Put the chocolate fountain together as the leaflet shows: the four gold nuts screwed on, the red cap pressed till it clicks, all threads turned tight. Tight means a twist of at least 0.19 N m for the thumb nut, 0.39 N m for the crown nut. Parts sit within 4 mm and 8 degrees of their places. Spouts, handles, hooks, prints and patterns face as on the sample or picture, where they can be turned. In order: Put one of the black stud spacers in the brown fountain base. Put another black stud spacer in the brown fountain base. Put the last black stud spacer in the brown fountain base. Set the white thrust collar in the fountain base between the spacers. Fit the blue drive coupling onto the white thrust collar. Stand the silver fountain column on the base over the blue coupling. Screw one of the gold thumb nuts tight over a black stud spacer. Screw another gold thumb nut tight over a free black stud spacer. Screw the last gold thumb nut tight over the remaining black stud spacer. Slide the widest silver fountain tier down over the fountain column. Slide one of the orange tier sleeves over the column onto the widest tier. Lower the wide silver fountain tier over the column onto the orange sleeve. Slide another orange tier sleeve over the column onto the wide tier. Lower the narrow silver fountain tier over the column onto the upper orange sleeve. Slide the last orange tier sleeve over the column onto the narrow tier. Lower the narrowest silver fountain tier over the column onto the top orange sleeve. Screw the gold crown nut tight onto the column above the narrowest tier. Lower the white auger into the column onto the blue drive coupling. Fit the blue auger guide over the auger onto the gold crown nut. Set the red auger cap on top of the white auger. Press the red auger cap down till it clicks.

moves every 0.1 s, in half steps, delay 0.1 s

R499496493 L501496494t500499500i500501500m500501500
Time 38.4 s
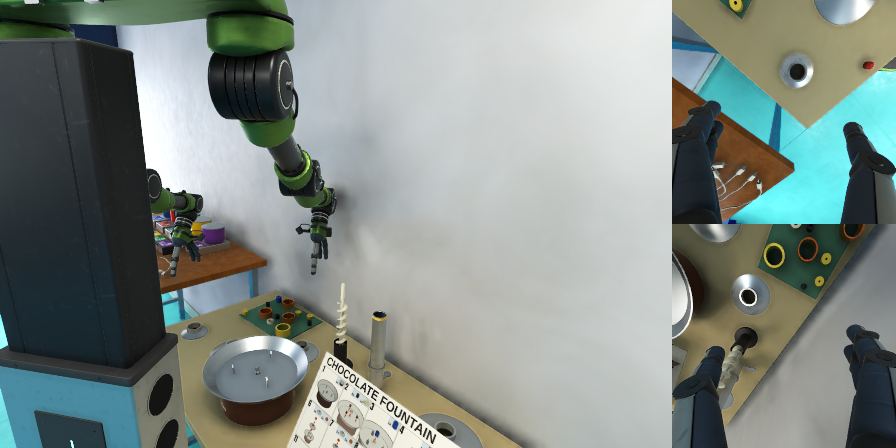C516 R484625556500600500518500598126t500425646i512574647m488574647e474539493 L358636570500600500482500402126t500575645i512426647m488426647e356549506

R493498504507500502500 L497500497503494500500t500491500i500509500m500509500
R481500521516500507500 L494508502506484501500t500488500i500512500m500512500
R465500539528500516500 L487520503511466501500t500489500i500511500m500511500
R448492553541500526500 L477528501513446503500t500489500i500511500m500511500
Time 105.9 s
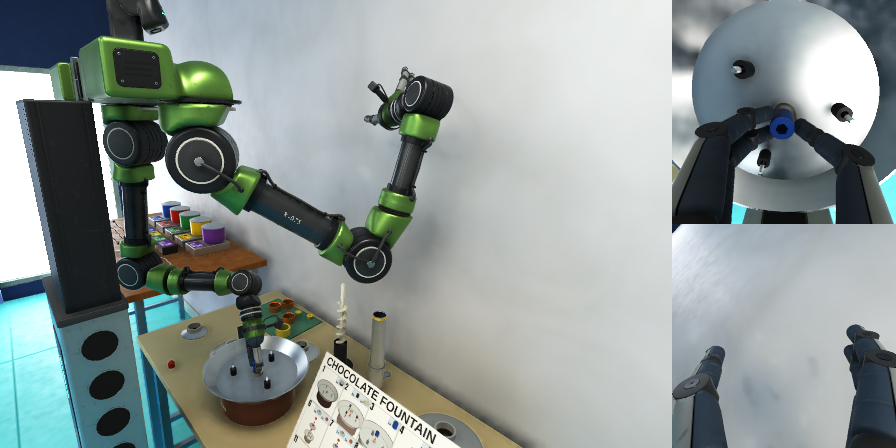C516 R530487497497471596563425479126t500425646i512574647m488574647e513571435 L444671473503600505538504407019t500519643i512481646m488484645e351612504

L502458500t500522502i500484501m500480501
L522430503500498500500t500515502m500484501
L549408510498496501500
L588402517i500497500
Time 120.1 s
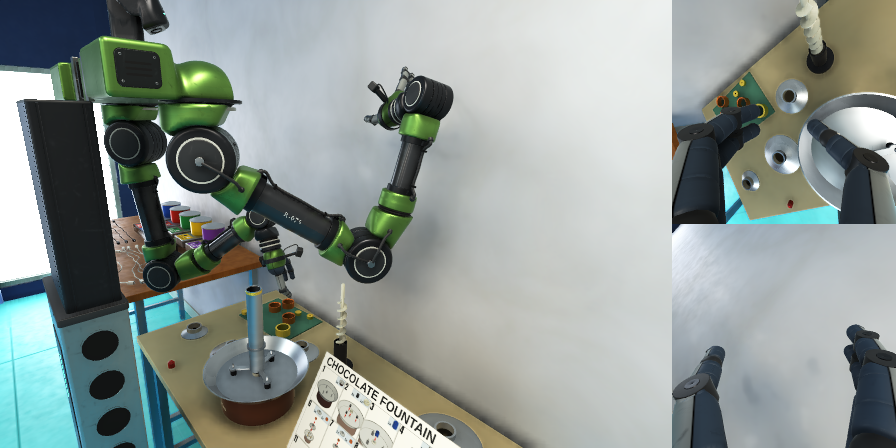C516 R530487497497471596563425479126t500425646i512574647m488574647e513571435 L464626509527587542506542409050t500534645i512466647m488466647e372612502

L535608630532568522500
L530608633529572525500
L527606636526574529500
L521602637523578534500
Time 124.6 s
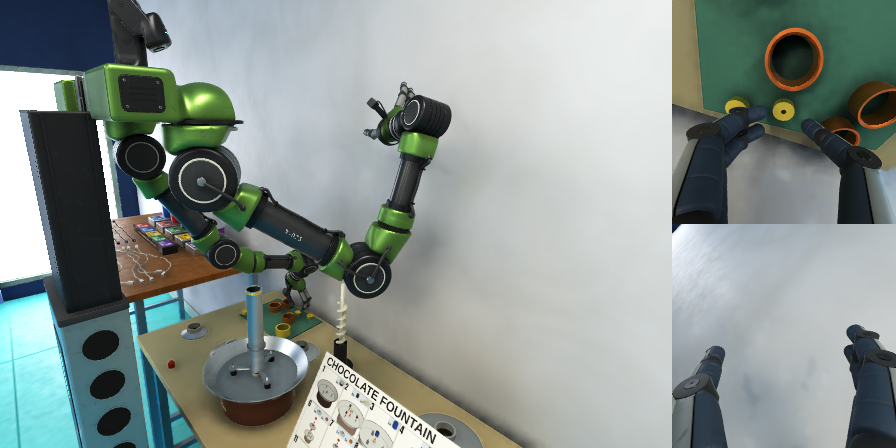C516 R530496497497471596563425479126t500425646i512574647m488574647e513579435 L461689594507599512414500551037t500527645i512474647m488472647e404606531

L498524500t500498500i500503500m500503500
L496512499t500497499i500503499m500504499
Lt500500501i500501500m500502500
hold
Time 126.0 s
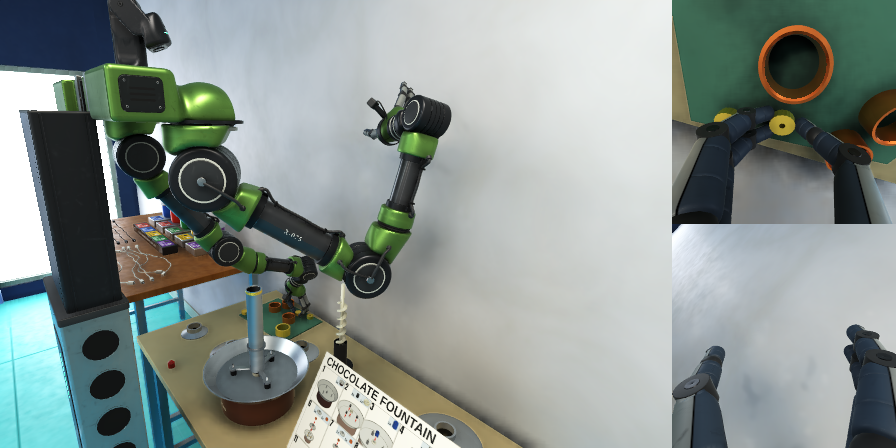C516 R530496497497471596563425479126t500425646i512574647m488574647e513579435 L461696594508599512414500551021t500520646i512481647m488481647e406605533

L496478499t500489495i500507497m500508497
L496470499t500490497i500507498
L496466499
L496474499
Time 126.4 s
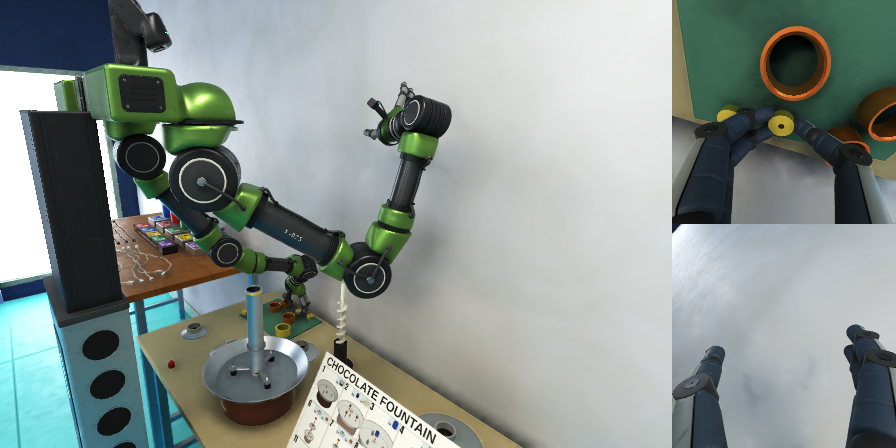C516 R530496498497471596563425479126t500425646i512574647m488574647e513579435 L461694594507599512414500552018t500517644i512481646m488482646e405606532

Li500508498
hold
hold
hold
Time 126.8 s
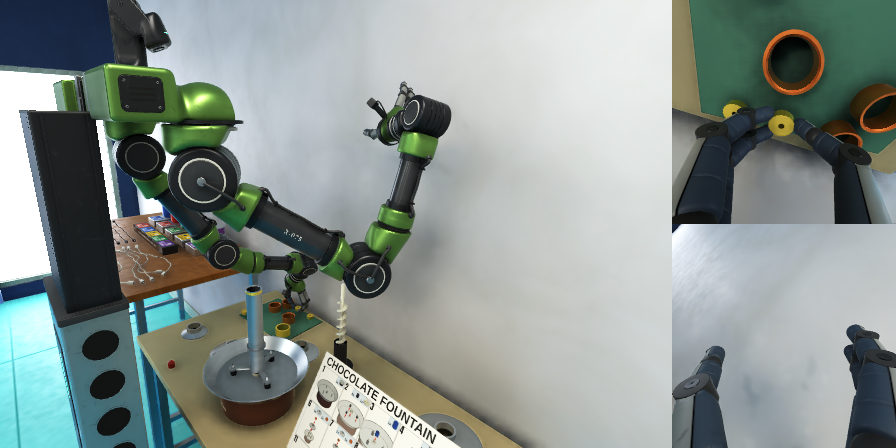C516 R530496497497471596563425479126t500425646i512574647m488574647e513579435 L460691593508599512414500552018t500517645i512481646m488482646e404607531

hold
L499486498501492496500
L499476494500482490500
L500464484500460482500
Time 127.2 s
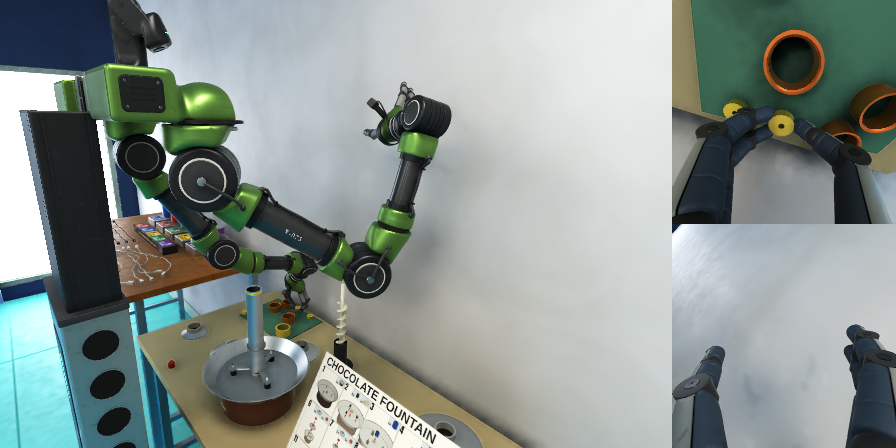C516 R530496498497471596563425479126t500425646i512574647m488574647e513579435 L460690593508599512414500551018t500518645i512482646m488482646e404607531

L502460467501440471500
L504462448501422463500
L507468426502410459500
L507474409502404459500
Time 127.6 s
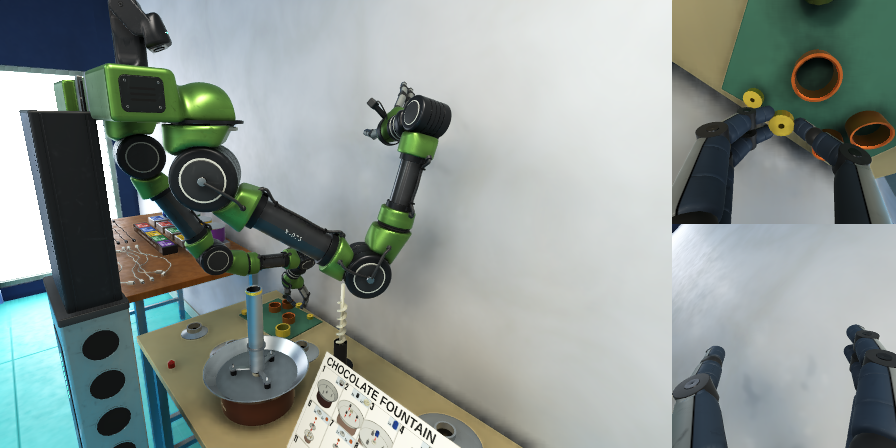C516 R530496498497471596563425479126t500425646i512574647m488574647e513579435 L462684588518597518403515521018t500518645i512482646m488482646e399610527

L508478397502400459500
L506480388501400461500
L504478382500400465500
L497474376499402469500
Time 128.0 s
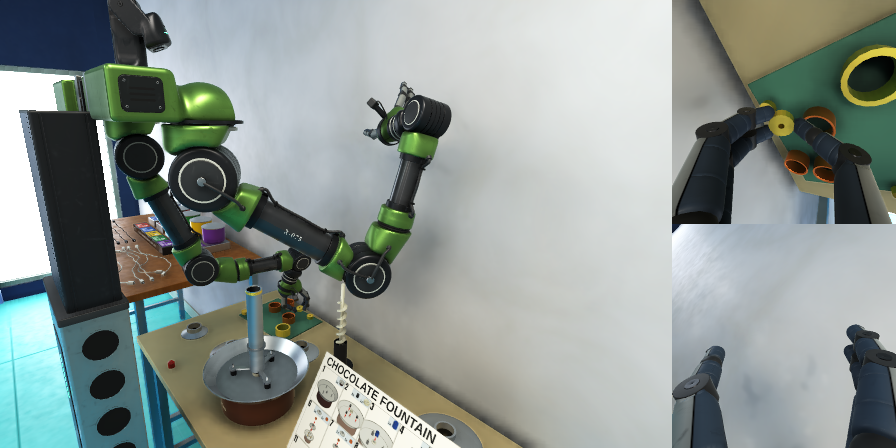C516 R530496497497471596563425479126t500425646i512574647m488574647e513579435 L464681573526591532411536470018t500518645i512482646m488482646e391616519

L491468373496402472500
L488462372493404476500
L484456371491404477500
L482450368488404481500
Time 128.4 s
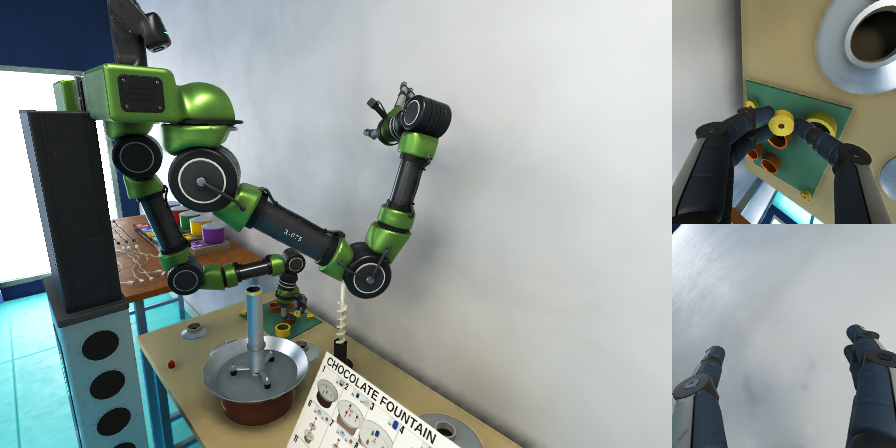C516 R530496497497471596563425479126t500425646i512574647m488574647e513579435 L463676556521588542439546435018t500518645i512482646m488482646e382619510

L481446366485404484500
L479444365482404488500
L477442363478402491500
L475440362474400490500
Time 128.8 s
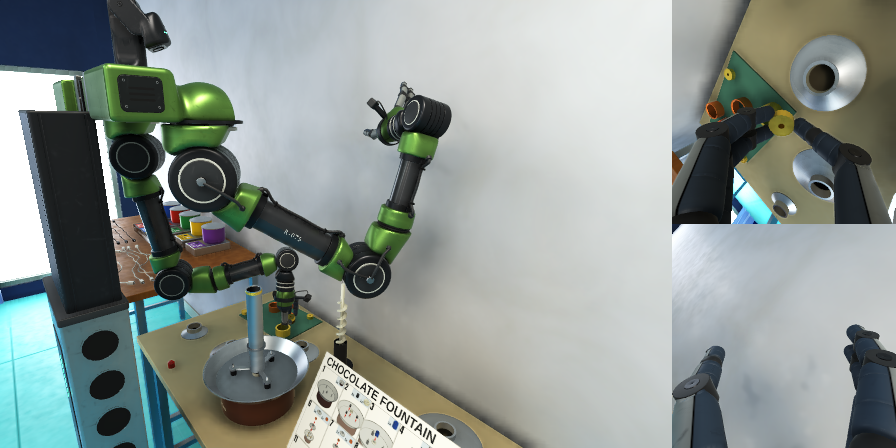C516 R530496497497471596563425479126t500425646i512574647m488574647e513579435 L460667533505590543490544411018t500518645i512482646m488482646e376621505

L474440360470398489500
L473444362468398488500
L474448366464396487500
L473460374462396487500
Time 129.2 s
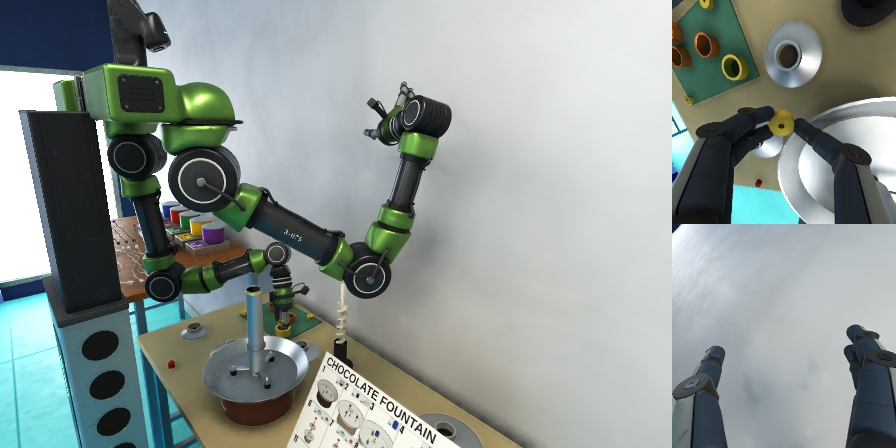C516 R530496497497471596563425479126t500425646i512574647m488574647e513579435 L457660514492595531535532412018t500518645i512482646m488482646e371621503

L474470385460398486500
L477492406460404486500
L482510428464412487500
L488530456474434490500
